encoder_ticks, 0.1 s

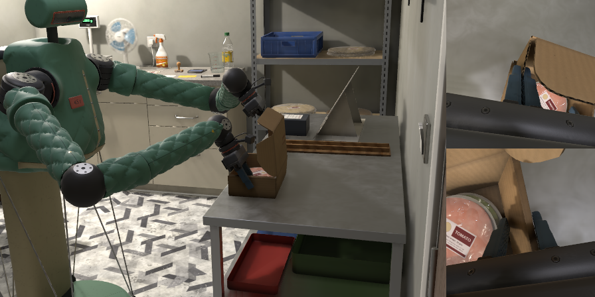R joints 67 40 -74 110 46 -84 65, 826 -118 46, 50 1 -87, 3 -100 0, 36. L joints 68 33 -61 109 39 -98 67, 853 94 184, 62 8 -78, 12 -99 0, 2. Torso joints 644. Base. Camera 1243 -1705 666, -29 91 -29, 95 29 -4
2813,2499,1210,3295,2575,1093,2783,36,2821,2418,1353,3293,2488,930,2808,2,644,0,0,2048

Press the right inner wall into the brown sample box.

2804,2497,1207,3291,2565,1100,2785,36,2818,2421,1355,3297,2481,939,2812,0,644,0,0,2048
